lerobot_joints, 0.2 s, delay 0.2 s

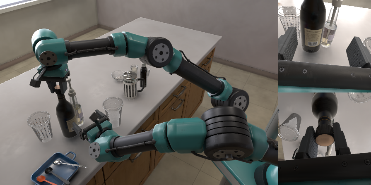R joints 0 46 41 -20 94 118, 747 -407 279, -1 0 -100, 87 -50 -1, 31. L joints -27 60 74 111 43 38, 675 -302 169, 34 -94 0, -94 -34 0, 94. Camera 740 334 783, -33 -72 -61, -91 41 1
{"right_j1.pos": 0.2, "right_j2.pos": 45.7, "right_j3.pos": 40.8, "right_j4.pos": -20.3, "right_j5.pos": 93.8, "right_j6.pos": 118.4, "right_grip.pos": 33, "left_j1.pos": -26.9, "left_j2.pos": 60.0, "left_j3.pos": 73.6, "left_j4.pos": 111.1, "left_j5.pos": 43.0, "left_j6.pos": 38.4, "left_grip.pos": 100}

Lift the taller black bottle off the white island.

{"right_j1.pos": -3.4, "right_j2.pos": 38.5, "right_j3.pos": 51.4, "right_j4.pos": -20.3, "right_j5.pos": 91.8, "right_j6.pos": 127.9, "right_grip.pos": 0, "left_j1.pos": -26.9, "left_j2.pos": 60.0, "left_j3.pos": 73.6, "left_j4.pos": 111.0, "left_j5.pos": 43.0, "left_j6.pos": 38.5, "left_grip.pos": 100}
